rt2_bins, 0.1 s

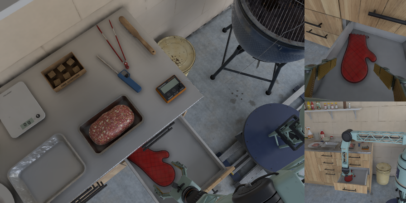R 798 -301 555, 12 -56 -82, -98 -21 1, 150. Camera 851 -339 2019, -17 -22 -96, -79 62 0

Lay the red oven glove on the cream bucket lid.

0 129 126 118 128 128 128 38
